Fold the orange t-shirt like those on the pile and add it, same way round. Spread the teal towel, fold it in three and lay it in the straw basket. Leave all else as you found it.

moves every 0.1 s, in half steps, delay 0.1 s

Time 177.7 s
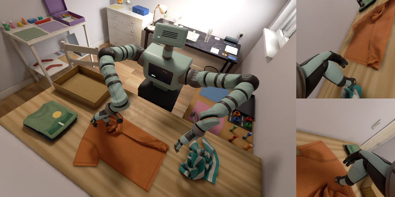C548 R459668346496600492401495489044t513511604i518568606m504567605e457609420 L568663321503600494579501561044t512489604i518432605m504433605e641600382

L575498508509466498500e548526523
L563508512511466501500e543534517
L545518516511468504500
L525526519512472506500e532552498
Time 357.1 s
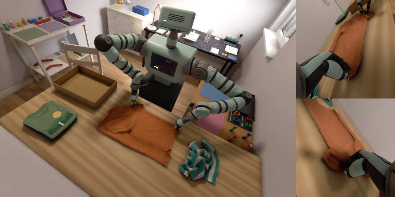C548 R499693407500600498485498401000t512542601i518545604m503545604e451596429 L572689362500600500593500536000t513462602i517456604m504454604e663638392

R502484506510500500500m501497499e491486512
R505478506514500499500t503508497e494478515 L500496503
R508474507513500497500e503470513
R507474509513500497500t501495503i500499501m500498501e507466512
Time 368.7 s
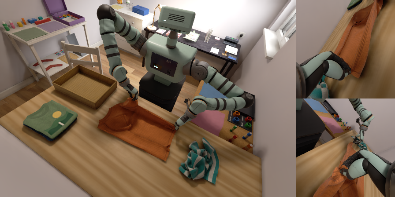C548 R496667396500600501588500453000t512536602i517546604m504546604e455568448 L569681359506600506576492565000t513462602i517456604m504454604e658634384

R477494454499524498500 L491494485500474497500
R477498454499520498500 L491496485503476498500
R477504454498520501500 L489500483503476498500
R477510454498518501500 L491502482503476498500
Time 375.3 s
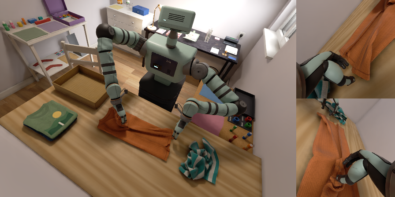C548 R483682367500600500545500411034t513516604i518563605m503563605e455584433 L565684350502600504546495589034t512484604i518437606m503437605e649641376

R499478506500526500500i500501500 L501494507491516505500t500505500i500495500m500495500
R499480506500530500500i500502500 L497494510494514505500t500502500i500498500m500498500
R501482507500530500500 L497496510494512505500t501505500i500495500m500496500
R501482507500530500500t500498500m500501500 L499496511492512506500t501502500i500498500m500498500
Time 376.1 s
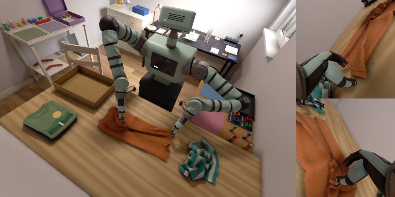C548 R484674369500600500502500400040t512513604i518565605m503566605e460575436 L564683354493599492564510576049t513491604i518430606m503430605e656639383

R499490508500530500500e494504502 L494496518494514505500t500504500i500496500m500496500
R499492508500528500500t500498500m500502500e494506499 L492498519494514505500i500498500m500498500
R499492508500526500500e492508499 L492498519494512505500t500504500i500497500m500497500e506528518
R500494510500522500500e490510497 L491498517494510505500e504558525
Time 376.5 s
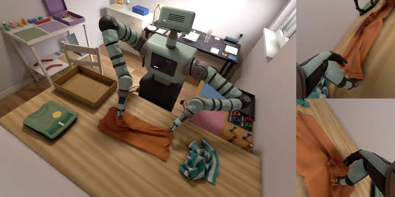C548 R484672371500600500480500402042t512512604i518567605m503567605e459576437 L563683357488599488571517569056t513495604i518426606m503426605e659640386

R499496508500516500500e498506497 L488496514494508505500i500498500m500498500e483620543
R499498506500512500500 L496496511e462662568
L504498505t500501500m500499500e465610553
Le485538519
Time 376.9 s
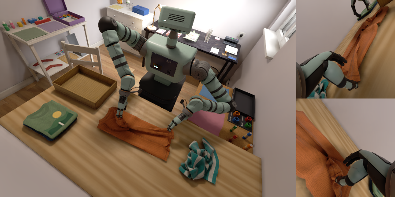C548 R484672372500600500468500405044t512511604i518567605m503568605e458576436 L562683359484598486573521565060t513497604i518424606m503424605e655663396

L500498503
hold
R498498504498500501500t500498500i500502500m500501500
R498500507494502502500 L500498503e496508501
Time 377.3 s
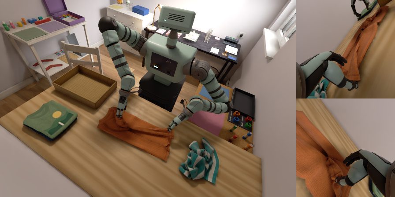C548 R484672372500600500468500405044t512511604i518567605m503568605e458576436 L562683359485598486573521565061t513498604i518424606m503424605e653668399

R495504509488502504500t500498500i500503500m500502500 Le492512503
R491512512482502506500t500497500i500503500m500503500 L498500504
R490518513476502508500e464544495 L498502504
R491522512475502510500t501495500i500505500m500505500e458562492 L498506504
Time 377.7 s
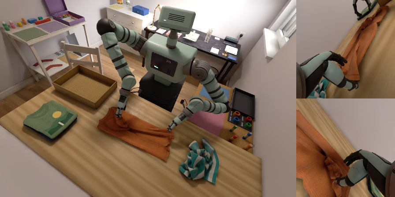C548 R482675373495599487467486407050t512508604i518571605m503571605e453582436 L562684359484598486573521565061t513498604i518424606m503424605e653670400

R493524511475502510500t501498500i500502500m500502500e458570492 L498508504
R495526509476502508500t500495500i500505500m500505500e467570490 L497510502
R495528506479502506500e471570492 L497510502
R496528505487502503500e472566499 L498512504
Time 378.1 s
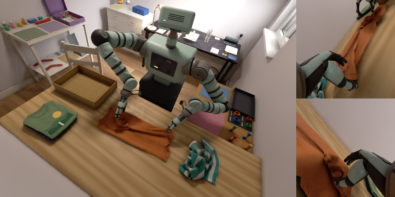C548 R481681374489595470467468411059t513504604i518575605m503575605e445597434 L561686359485598486573521565061t513498604i518424606m503424605e652672401

R495524504496500501500e475556504 L497514502
R496518501e485540504 L497510502
R497514502e490530503 L498508504
R500506503e496520501
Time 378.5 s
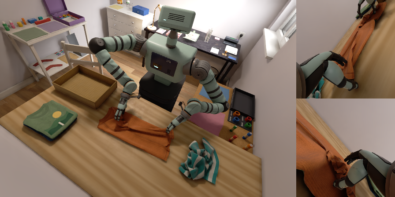C548 R480686374488594468467466412061t512502604i518576605m503576605e442605435 L561689359484598486573521565061t513498604i518424606m503424605e652673403

hold
hold
hold
hold
hold
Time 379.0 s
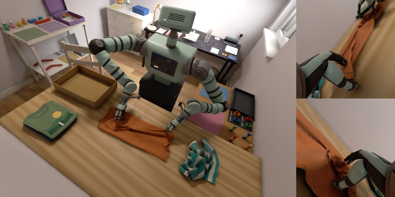C548 R480686374488594468467466412061t512502604i518576605m503576605e441607435 L561690359484598486573521565061t513498604i518424606m503424605e651673404

R496498495 L499496496498496501500
R492498483 L496496488495492504500
R488496474 L493494478494488505500
R485496468 L491492472493482508500
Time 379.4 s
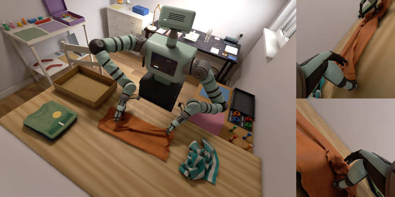C548 R478687370488594468467466412061t512502604i518576605m503576605e441607435 L560689356483597483569524568061t513498604i518424606m503424605e649676404

R486498465e507500492 L488494469492480509500
R486496465e510498490 L490494467491480507500
R485496468e508500491 L491494466491480505500
R485496468e508498494 L490494465492478503500
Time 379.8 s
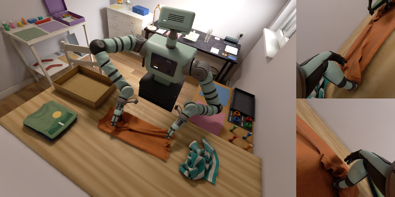C548 R476687363488594468467466412061t512502604i518576605m503576605e442607434 L558689349481595475558531576061t513498604i518424606m503424605e644681404

R485496468 L489494466495478504500e455524497
R487496470 L489494466495478504500
R485502471 L489498466494478502500
R484496467 L487494464494482502500
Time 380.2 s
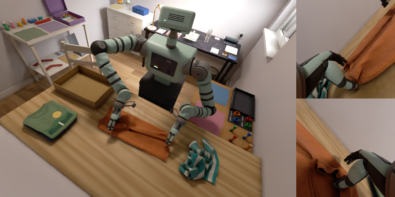C548 R472687354488594468467466412061t512502604i518576605m503576605e444608432 L555688339484593468541536584061t513498604i518424606m503424605e632688403

R485498464 L485496461496490501500
R485498461e516506485 L484496459
R484498459e518506484 L484496459
R485498464e516508485 L485496461
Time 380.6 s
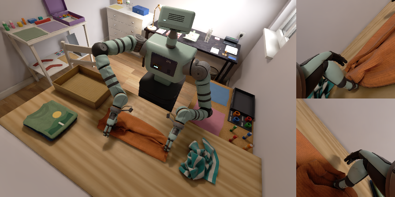C548 R469687346488594468467466412062t512502604i518576605m503576605e446609430 L552688331485593466538538585061t513498604i518424606m503424605e628688399

R486498473 L487496470
R491494479 L490492480
R494484489 L493486488
R496470498 L495476494
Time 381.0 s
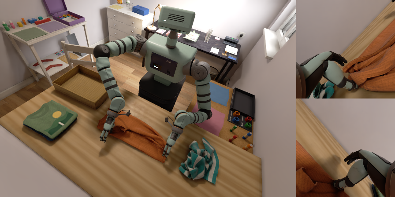C548 R466687340488594468467466412062t512502604i518576605m503576605e449610427 L549688324485593466538538585061t513498604i518424606m503424605e624686394

R498462501 L499470498
R500460500 L500468500
R501466502 L500472500
R500474503 L498480501
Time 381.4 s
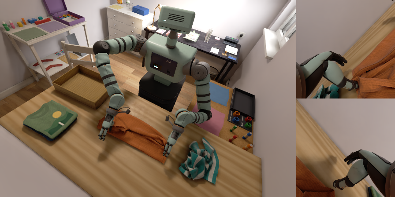C548 R466679339488594468467466412062t512502604i518576605m503576605e449605428 L549682323485593465538538585061t513498604i518424606m503424605e622685390

L498488501
R500492503
R500496503 L500496503
hold
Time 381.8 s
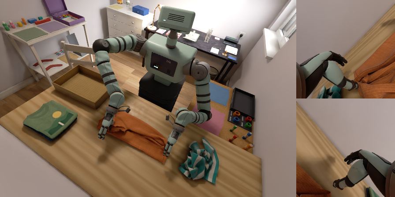C548 R466677339488594468467466412062t512502604i518576605m503576605e449603429 L549680323485593465538538585061t513498604i518424606m503424605e621684389

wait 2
R502496503t500501500i500499500m500499500 L501496502t500499500m500501500
R512492506504498499500e512484496 L502490499506504498500i500501500
R524486512510494497500t500503500i500497500m500497500 L505482496509508495500t500497500m500503500
R539482515515488496500t501507500i500497500m500498500 L509476493512514493500t500496500m500501500
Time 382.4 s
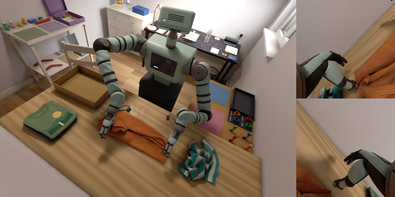C548 R468677340489595470468468411060t512503604i518576605m503576605e450602429 L549679323485594468540535585060t513497604i518424606m503425605e621684388

R549480518518486494500t500504500i500497500m500498500 L511470491517520489500t500491500i499504500m500503500
R549484518518486494500t500505500i500497500 L511474491517524489500t500498500i500503500
R546490517515484496500t500500501m500497500 L509480493515524491500t500495500i500503500m500503500
R543494517512482499500 L509482495511524489500t500502500m500501500
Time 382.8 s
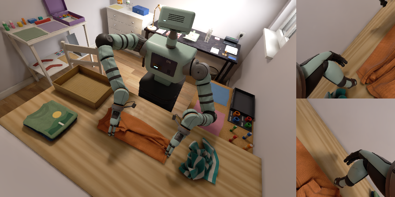C548 R478674343495598482477481405052t513508604i518572605m503574605e454595428 L552675321489598482555522581051t513492604i518428606m503427605e623676380

R541496516509482498500t500500501i500499500 L509486498509526488500t500501500m500501500
R539496518507484499500t500504500i500498500m500500501 L510488500509528488500
R539498518507484499500t500509499i500495500m500499500e518488494 L511488501509528488500i500501500m500501500
R538498516507482499500t500499499i500499500e518490494 L511488501507526489500
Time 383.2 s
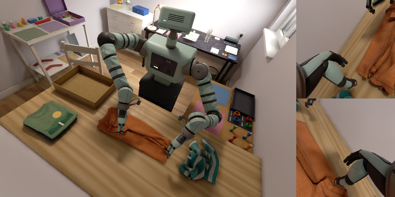C548 R488674347498599488490488401049t513509605i518570605m503572605e457591428 L554672320495599491572510569051t513492604i518428606m503428605e626669375

R535498516507482499500t500504500i500495500m500495500e515490496 L511490504508526491500
R532500515507484499500t500497500i500501500m500498500 L512492506510528490500
R531496514507484499500t500499500i500501500 L513492507509528488500i500499500
R529500515507482499500i500502500 L513494510509526488500t500499500i500501500m500501500
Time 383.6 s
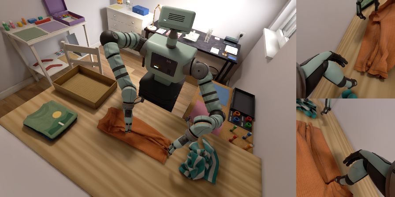C548 R496674350499600493503493400043t513512604i518567605m503568605e461589427 L557671320502600498585500552051t513492604i518429606m503429605e627663372

R528500514506482498500i500500501m500499500 L513492510507526489500
R523500510504484499500i500499500m500499500 L511494511507524489500t500496500i500502500
R517500509504488499500t500501500i500499500m500499500 L510496513507520489500t500499500i500501500
R512498509504492499500 L507496509505514494500
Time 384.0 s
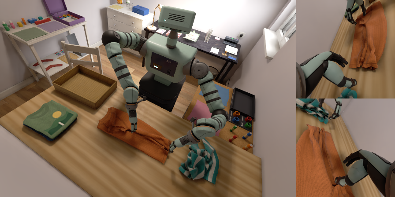C548 R502674352500600498516498401045t512510604i518568606m503568605e463588426 L560671322510599503593490535048t513490604i518430606m503430605e628657369

R508498507503494500500 L503496508502510496500t500501500
L502496506500506497500
R501498504500498500500
hold
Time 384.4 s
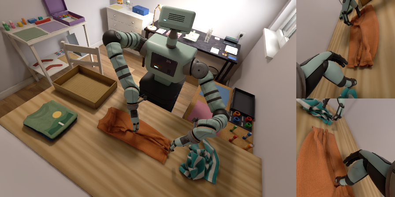C548 R503674352500600500520500402044t513511604i518568605m503568605e464588425 L562671323513599503595486528048t513491604i518430606m503430605e628655368

hold
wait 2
R499498506
hold
hold
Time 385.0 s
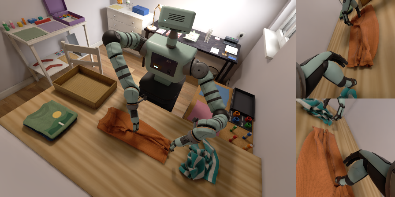C548 R503675352500600500520500402044t513511604i518568605m503568605e464588425 L562671323513599504595486528048t513491604i518430606m503430605e628655368

hold
R499496506 L495500509501506502500m500501500
R499496506500498500500 L488502514500514503500t500499500i500501500m500502500
R501494507 L482508519501522504500t500495500i500502500
R500494510500496500500 L477512523501528504500t500498500m500502500
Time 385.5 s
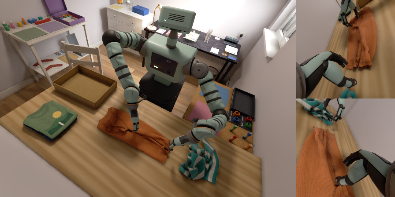C548 R503674353500600500520500402044t513511604i518568605m503568605e464587425 L560671325512599503596487523048t513491604i518430606m503431605e628656368

R498494514 L477514523499532506500t500496500i500502500e476524501
R498496517500496500500t500501500i500499500 L479516522501532507500t500492499i500506499m500504499e474526502
R500496520500496500500m500499500 L482518519501530507500t500499500i500501500m500501500
R502494522500496500500 L482520516499530506500t500494500i500504500m500503500
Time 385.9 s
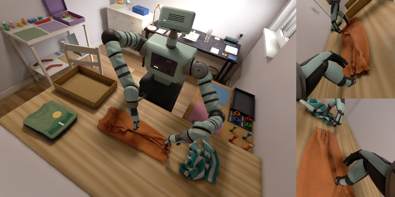C548 R503674355500600500523500403044t513511604i518568605m503568605e463587427 L556675329508600501600492500040t513486604i518434605m503433605e624661369

R501496524500496500500e496490508 L485522517499532506500t500503500i500499500m500500501
R501496527500496500500 L487522515501532507500t500502500i500501500m500502500
R501496527500496500500 L487524513502532506500m500501500
R499498528500496500500 L490524510501530504500t500501500
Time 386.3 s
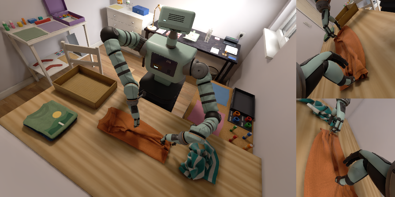C548 R504673359500600500526500403043t513512604i518567605m503567605e461585429 L552681332503600500597497476037t513485604i518435605m503435605e620665370

R500498533502494499500 L492524509500522503500
R498498537502492499500 L493526508500514503500
R497498538500490500500t500505500i500497500m500498500 L495526506
R495498539500490500500t500500501i500499500m500499500 L496524505
